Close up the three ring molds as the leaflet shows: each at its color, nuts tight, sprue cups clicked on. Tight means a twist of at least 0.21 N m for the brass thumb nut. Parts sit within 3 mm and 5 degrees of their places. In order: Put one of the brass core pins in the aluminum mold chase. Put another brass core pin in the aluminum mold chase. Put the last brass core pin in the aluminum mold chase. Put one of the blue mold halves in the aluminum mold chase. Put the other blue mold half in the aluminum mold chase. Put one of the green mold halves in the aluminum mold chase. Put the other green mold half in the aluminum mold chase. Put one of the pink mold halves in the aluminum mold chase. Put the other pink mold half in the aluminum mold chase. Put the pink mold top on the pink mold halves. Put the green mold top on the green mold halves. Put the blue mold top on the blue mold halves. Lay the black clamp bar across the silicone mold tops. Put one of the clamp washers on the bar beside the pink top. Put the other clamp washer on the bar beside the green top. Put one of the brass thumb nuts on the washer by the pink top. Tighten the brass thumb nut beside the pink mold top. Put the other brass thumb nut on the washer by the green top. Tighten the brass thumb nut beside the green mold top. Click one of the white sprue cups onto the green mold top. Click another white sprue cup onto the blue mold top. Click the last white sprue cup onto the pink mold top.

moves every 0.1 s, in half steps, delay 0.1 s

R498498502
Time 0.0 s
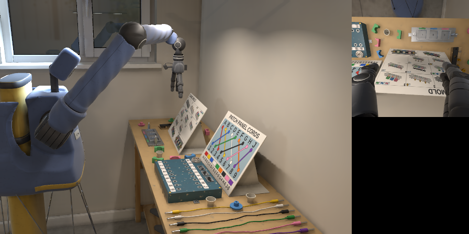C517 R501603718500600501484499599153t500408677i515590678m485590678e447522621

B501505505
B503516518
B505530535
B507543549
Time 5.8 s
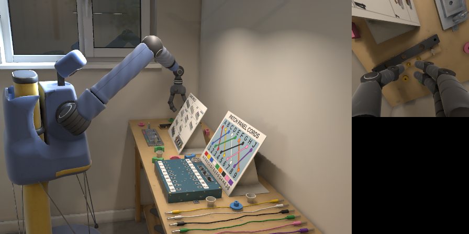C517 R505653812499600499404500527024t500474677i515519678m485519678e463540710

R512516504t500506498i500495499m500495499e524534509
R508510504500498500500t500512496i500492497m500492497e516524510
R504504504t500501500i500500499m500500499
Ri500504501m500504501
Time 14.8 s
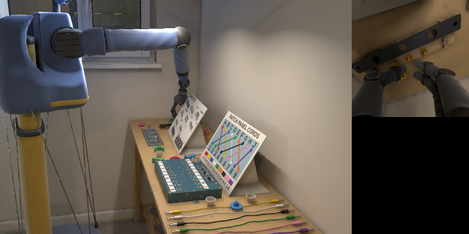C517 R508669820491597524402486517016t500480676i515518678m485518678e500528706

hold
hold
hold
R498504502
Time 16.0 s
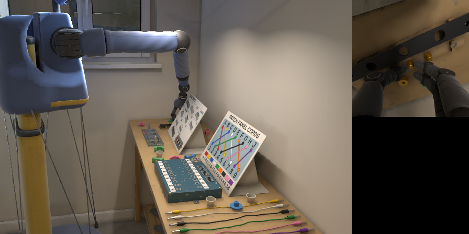C517 R509676820491597524402486517016t500480676i515518678m485518678e500532707

Rt500504500i500495500m500495500
hold
Rt500504500i500495500m500495500
Rt500504500i500495500m500495500
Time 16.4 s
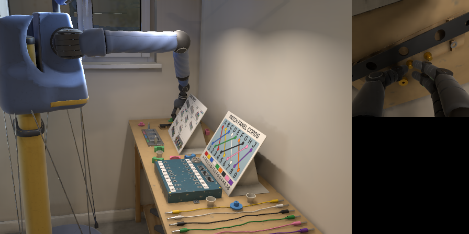C517 R509676820491597524402486517008t500484676i515514678m485514678e500532708

Rt500504500i500499500m500495500
Rt500499500i500500499m500495500
Rt500502499i500496498m500499499
Rt500504498i500493498m500498499
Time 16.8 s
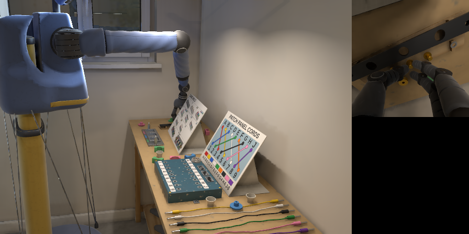C517 R509676820491597524402486517004t500486677i515514679m485509678e500532708

Rt500508497i500492498m500497498
hold
Ri500492497
Rm500498499
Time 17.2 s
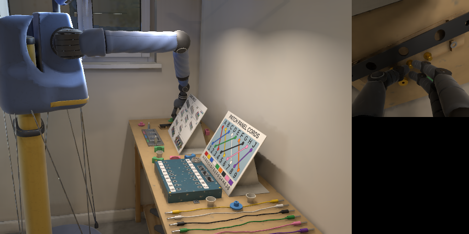C517 R509676820491597524402486517000t500487676i515513679m485506676e500532708

Ri500491497
hold
R498496500
R498484500
R496472500
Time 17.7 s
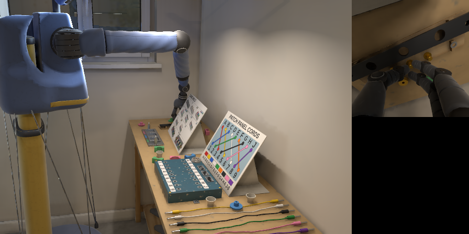C517 R509676820491597524403486517000t500487676i515513679m485505676e500532708

R492464498
R486464492
R474466483500496500500
R459474473500494502500
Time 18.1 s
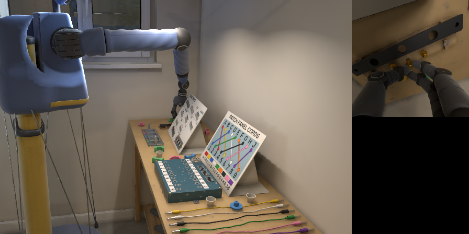C517 R508669819491596525402486518000t500487676i515513679m485504676e501528705

R443484458500488502500e509480468
R432488442498484502500e509474464
R426490432498480502500
R420492428498480502500
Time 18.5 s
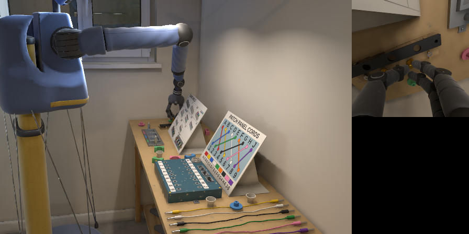C517 R497666810489596524401486510000t500487676i515513679m485504676e502522698

R420492426500480502500e511486452
R420494424500478504500e509482454
R422496424498478504500
R424496426496480502500
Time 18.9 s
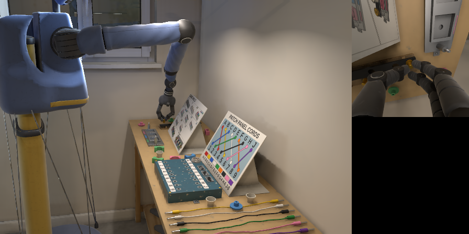C517 R480664794484596522401485494000t500487676i515513679m485504676e505517687

R428496432498480502500
R436500438498482502500e513528448
R453504447498488502500e511534456
R467506459498494502500
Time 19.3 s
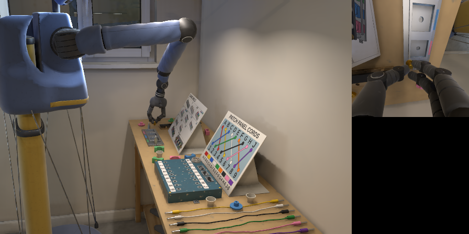C517 R466664781481596519403485482000t500487676i515513679m485504676e506518678

R477510477
R484516486
R492512494
R498506498
